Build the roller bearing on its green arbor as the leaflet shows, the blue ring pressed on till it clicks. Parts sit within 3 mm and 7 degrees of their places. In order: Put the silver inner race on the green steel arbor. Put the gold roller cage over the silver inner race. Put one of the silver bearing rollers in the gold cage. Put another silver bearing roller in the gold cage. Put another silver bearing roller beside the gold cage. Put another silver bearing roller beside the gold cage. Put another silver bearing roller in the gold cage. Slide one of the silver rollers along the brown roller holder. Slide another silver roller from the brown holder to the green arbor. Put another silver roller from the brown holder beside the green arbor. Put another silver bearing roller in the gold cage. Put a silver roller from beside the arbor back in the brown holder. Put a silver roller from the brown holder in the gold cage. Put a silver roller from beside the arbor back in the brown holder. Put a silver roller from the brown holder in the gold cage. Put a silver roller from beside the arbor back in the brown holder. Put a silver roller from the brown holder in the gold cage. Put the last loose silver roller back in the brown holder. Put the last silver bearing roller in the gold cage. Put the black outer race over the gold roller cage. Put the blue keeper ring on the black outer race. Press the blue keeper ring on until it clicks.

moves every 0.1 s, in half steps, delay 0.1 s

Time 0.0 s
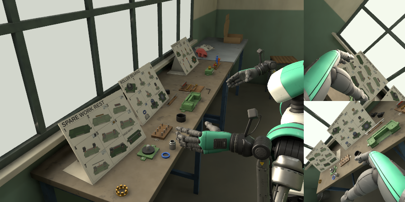C525 R614633587435525428436533570096t515488623i521606624m504606625r487607622l472604602e699687586 L528615436456512589590505543096t515512623i521394624m504394625r487393622l472396602e586694392

hold
R502494500 L502494498
R502480498e509478497 L503480496e494486509
R505462497502500502500e516458493 L505464497502500502500e495470515
R505450497e518444493 L505450497e497458514
R504446499e516438499 L505444497e493448505
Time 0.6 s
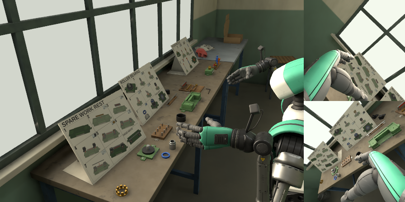C525 R614627586435525428436532570096t515488623i521606624m504606625r487607622l472604602e701682585 L529610436456511589590506543096t515512623i521394624m504394625r487393622l472396602e585691394

R500450500e514442499 L500448498e495450505
R498458500e513450494 L500458502e503458507
R498460502e511450494 L498460502e503460507
R500458500e511450494 L500460500e503460507
R500462500e511452494 L500462500e504462509
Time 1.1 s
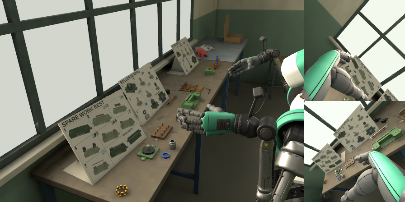C525 R615614586435525428435531570096t515488623i521606624m504606625r487607622l472604602e704668585 L529597436457511589590506543096t515512623i521394624m504394625r487393622l472396602e584679395

R500464500e511454494 L500464500e504462509
R500464502e513452494 L498464502e503462509
R498464502e513452496 L496464501e500462510
R498472502498500498500e512458492 L498470502498500498500e503468517
R498486502e512470490 L498486502e509482520
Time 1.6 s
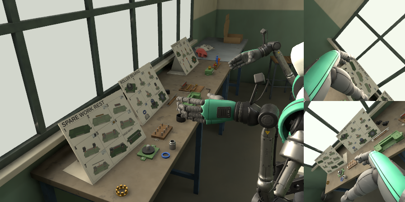C525 R614604587435525428436532569096t515488623i521606624m504606625r487607622l472604602e708653583 L528587436457511589590505543096t515512623i521394624m504394625r487393622l472396602e585667398

Le505496515
hold
hold
hold
hold
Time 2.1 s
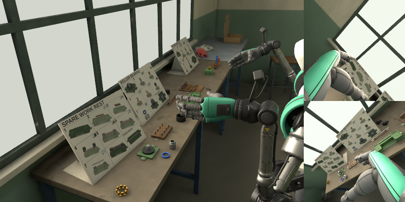C525 R614604587435525428436533569096t515488623i521606624m504606625r487607622l472604602e709651582 L528587436457512589590505543096t515512623i521394624m504394625r487393622l472396602e586666400

B502502501
R500498500 B507507502
B514515505
R490500498 B522522507
B528529509
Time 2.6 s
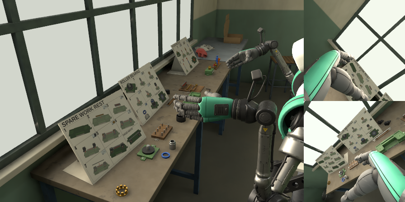C525 R606604585436525427435532569096t515488623i521606624m504606625r487607622l472604602e700651581 L522586433455512589590506544096t515512623i521394624m504394625r487393622l472396602e579666398

B533534511
B537539513
B541542514
B543545514
B544546515
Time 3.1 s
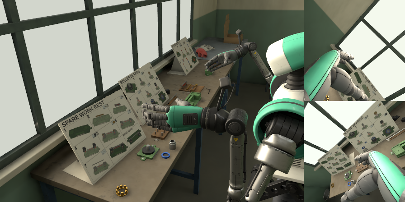C525 R576604576439525425432533566096t515488623i521606624m504606625r487607622l472604602e675651577 L498586421452512587588505548096t515512623i521394624m504394625r487393622l472396602e560666390

B543545515
B541542514
B538539513
B533535511
B528529509
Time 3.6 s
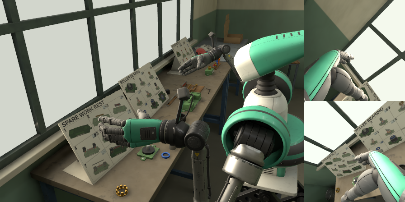C525 R537604563443525422429533562096t515488623i521606624m504606625r487607622l472604602e633651569 L468587404447512584585505552096t515512623i521394624m504394625r487393622l472396602e530666375

B522523507
B515515505
B507508503
hold
hold
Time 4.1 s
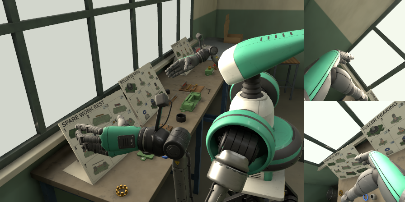C525 R526604559445526421428533561096t515488623i521606624m504606625r487607622l472604602e622651566 L459587398446512583584505554096t515512623i521394624m504394625r487393622l472396602e522666371

hold
hold
hold
hold
hold
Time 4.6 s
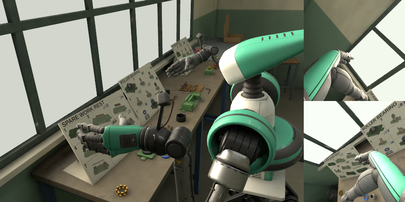C525 R526604559445525421428533561096t515488623i521606624m504606625r487607622l472604602e622651566 L460587399446512583584505554096t515512623i521394624m504394625r487393622l472396602e522666370

hold
hold
Li501500500r500513502l500503502
Li502500500m501500500r501546492l502524507
Li502500500m502500500r502560468l506556494
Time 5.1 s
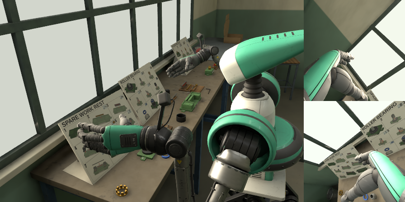C525 R527604559445525421428533561096t515488623i521606624m504606625r487607622l472604602e622651566 L460587399446512583584505554096t515512623i522395624m504394625r488414623l472404606e522666370

Lr502547450l507559464
Lr502519457l504535454
Ll501507469
Ll500499487
Lt500499500i500503501m500501500r500500497
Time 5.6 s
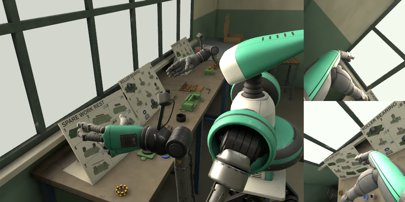C525 R527604559445525421428533561096t515488623i521606624m504606625r487607622l472604602e622651566 L460587399446512583584505554096t515512623i523394624m506394625r490460568l478461562e522666370

R503500507 L498502510498502500500t500494501i500510501m500507500
R509500518 L493504525494506501500t500489501i500514501m500512500
R518500538 L488510553487512504500t500485501i501512500m500512500
R526498560 L482516578481518505500t500487500i501511500m500512500
R532500571 L479520596475522504500t500488500i500511500m500512500
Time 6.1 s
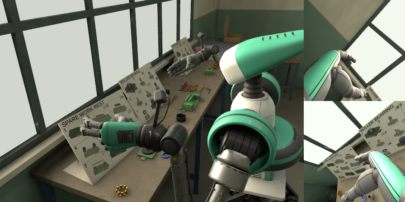C525 R530604566445525421428533561096t515488623i521606624m504606625r487607622l472604602e622651566 L458589409453518586588511546071t515496624i524412626m506409625r490460566l478461560e522666370

R533498573 L477522604473524505500t500494500i500504500m500511500
R528498558 L481524606475526506500t500494500i500504500m500505500
R519498538 L485526605475526506500t500498500i500501500m501500500
R509500520 L489530604475526506500t501485499i499508499m500505499r500499498l500499498
L496534603475524506500t500498500i500501500m500502500r500499500l500500499
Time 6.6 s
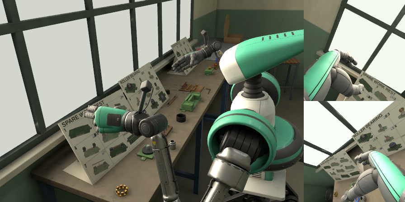C525 R536604579445525420427533561096t515488623i521606624m504606625r487607622l472604602e623650567 L454597437472538588595523520051t515485624i524421625m506419625r490460566l478461560e516659366

L502538602475524506500
L508540601475524504500r500500501
L512544600475524504500
L517546597477522506500t500501500
L521548595477522506500
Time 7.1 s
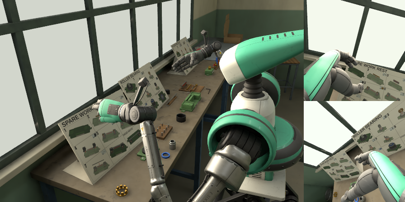C525 R536604579445525421428533561096t515488623i521606624m504606625r487607622l472604602e623649567 L457609464489557581596529493051t515486624i524420626m506420625r490460566l478461559e508651368

L526550594477522504500
L532552591477522504500
L539554586477524506500
L544556583477524506500
L548558580477522504500
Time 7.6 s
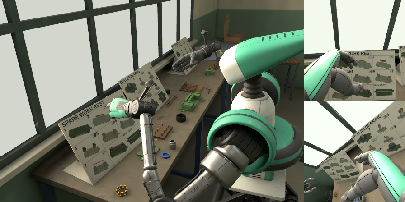C525 R536604579445525421428533561096t515488623i521606624m504606625r487607622l472604602e623649567 L467624487502573568590529467051t515486624i524420626m506420625r490460566l478461559e500650381

L551560576477522504500
L555560575477522504500
L558560570477522504500
L563562564477522504500
L568564559477520504500
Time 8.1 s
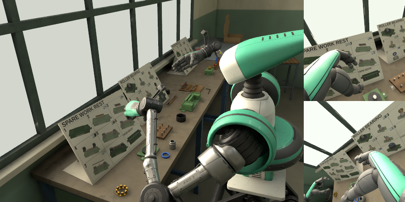C525 R536604580445525421428533561096t515488623i521606624m504606625r487607622l472604602e623649567 L482641506511586549580522444051t515486624i524420626m506420625r490460566l478461559e496652397

L574564554479520504500
L577562547479522504500
L580562543479522504500
L580564541479520504500
L580564541479520504500e506504554
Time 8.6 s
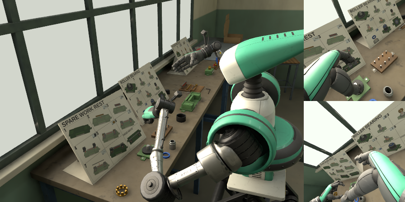C525 R536604579445525421428533561096t515488623i521606624m504606625r487607622l472604602e623649567 L503658518515595529567512427051t515486624i524420626m506420625r490460566l478461559e498655411

L573564536479518502500
L560562529483516503500
L539556519489510502500
L519546508496506501500
R500498498 L508528501
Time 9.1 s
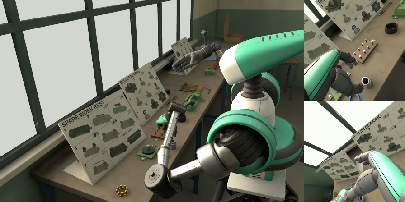C525 R536604580445525421428533561096t515488623i521606624m504606625r487607622l472604602e623649567 L516673524515598514557503418051t515486624i524420626m506420625r490460566l478461559e501658419

hold
L500502500
hold
hold
L502508498
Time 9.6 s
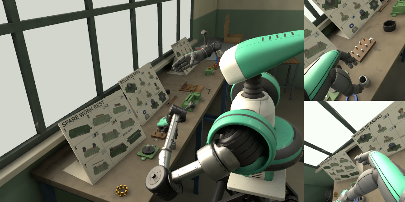C525 R536604580445525421428533561096t515488623i521606624m504606625r487607622l472604602e623649567 L517675524515598515557504418051t515486624i524420626m506420625r490460566l478461559e501658419

L505520497t500499500i500501500m500501500
L507532495
L509540494t500493500i500503500m500503500r500500499
L507544495t500497500i500503500m500503500r500500499
L502542498t500496500
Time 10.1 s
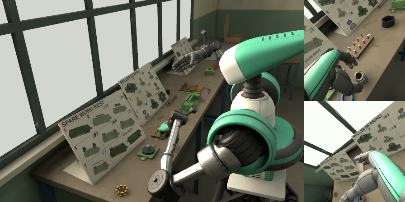C525 R536604579445525421428533561096t515488623i521606624m504606625r487607622l472604602e623649567 L518684523515598515557504418044t515482624i524423626m506423625r490460566l478461559e503662416

L500534500t500501500r500500501
L500524500t500497500i500502500m500502500
L500514500t500490498i499506499m500505499r500500498l501499499
Lt499500500i500501500m500501500r500500499l501500500
Lt500503500r500500501
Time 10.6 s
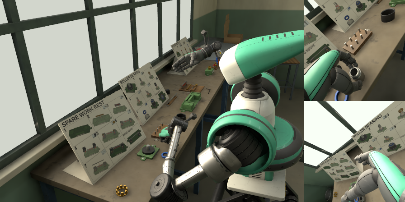C525 R536604579445525421428533561096t515488623i521606624m504606625r487607622l472604602e623649567 L518690523515598515557504418035t515477624i523427625m506427625r490460565l479461559e505663414

Lt500503501i501500500m500500501r500500501l500500501
Lt500496500i500505500m500505500
hold
Lt500495500i500505500m500505500
Lt500496500i500506500m500505500
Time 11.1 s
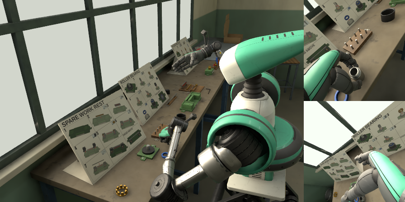C525 R536604579445525421428533561096t515488623i521606624m504606625r487607622l472604602e623649567 L518690523515598515557504418031t515476624i524430626m506430625r490460566l479461560e505663414

Lt500501500i500501500m500505500
Lt500496499i499503499m500502499
Lt501487497i499505498m500504498r500500497l500500498
Lt502480495i499508498m500506497l501500497
Li499508498m500507497r500500497
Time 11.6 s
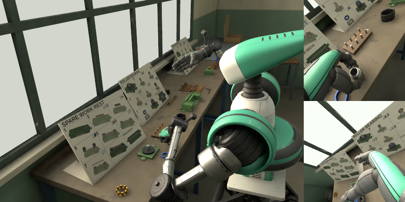C525 R536604579445525421428533561096t515488623i521606624m504606625r487607622l472604602e623649567 L518690523515598515557504418027t515475624i524432625m506433625r490460564l479461558e505663414

Lt502481495i499510498m500508497r500500497l501499497
L500494500r500500497
L500488500r500500497l500500498e493492503
L500476500r500500497l500500498e491488506
L500462498e490486508
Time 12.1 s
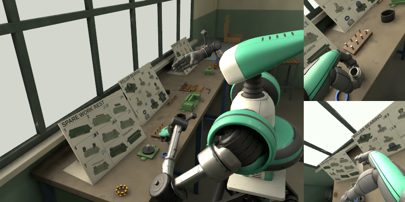C525 R536604580445525421428533561096t515488623i521606624m504606625r487607622l472604602e623649567 L518687523515598514557503418027t515474624i524432626m506433625r490460559l479460554e504662415

L494446499500498500500r500499498l500499498e488482512
L485438495500496500500
L459446489500490500500
L431464479500482500500r500499499l500499499
L409476475500478500500
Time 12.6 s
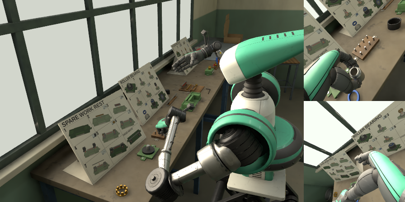C525 R536604580445525421428533561096t515488623i521606624m504606625r487607622l472604602e623649567 L512675522514598516561504421027t515474624i524432626m506433625r490459558l478459552e501658416

L401484472500476500500
L409488473500478500500r499499499
L423494478500480500500
L448506484500486500500
L473518491
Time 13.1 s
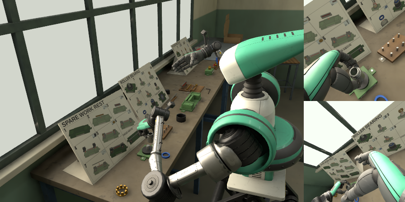C525 R536604579445525421428533561096t515488623i521606624m504606625r487607622l472604602e623649567 L488673515511598518576503435027t515474624i524432626m506433625r490458556l478458551e498655409

L492518497
hold
hold
hold
L500506502500498502500
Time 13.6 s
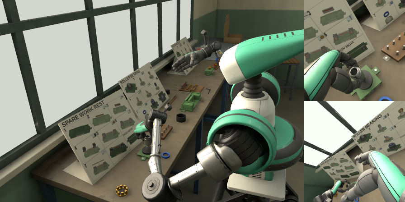C525 R536604579445525421428533561096t515488623i521606624m504606625r487607622l472604602e623649567 L487676515511598518576503435027t515474624i524432626m506433625r490458556l478458551e498656408

L502514502499498504500
L502518502500500502500
L500516502
L500522500e501502494
L502526498
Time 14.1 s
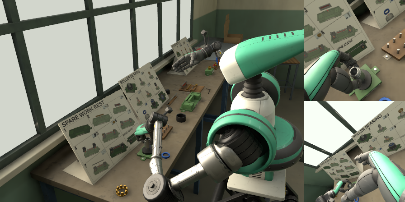C525 R536604579445525421428533561096t515488623i521606624m504606625r487607622l472604602e623649567 L488681515510598518577504436027t515474624i524432626m506433625r490458556l478458551e499657408

L500522500
L500514500
L500506500
hold
hold
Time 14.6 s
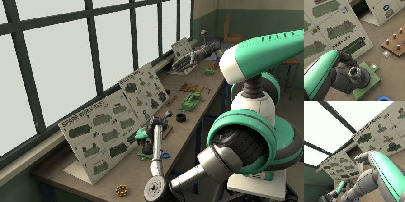C525 R536604579445525421428533561096t515488623i521606624m504606625r487607622l472604602e623649567 L488684515510598518577504436027t515474624i524432626m506433625r490458556l478458551e500658407

hold
L500500500t501491498i499505499m500504499
Lt500499500i500500501m500501500
Lt500501500i500499500m500499500
Lt500501500i500498500m500498500
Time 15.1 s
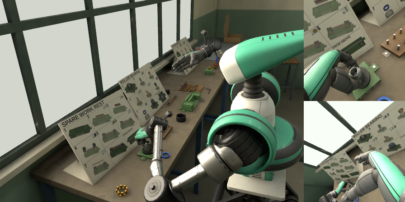C525 R536604579445525421428533561096t515488623i521606624m504606625r487607622l472604602e623649567 L487684515510598518577504436030t515476624i524431626m506432625r490458556l478458551e500658407

Lt500502500m500498500
Lt500502500i500497500m500497500
Lt500507500i500493500m500494500r500501502l501502502
Lt500505500i500494499m500494500r500502506l501502503
Ll500502506
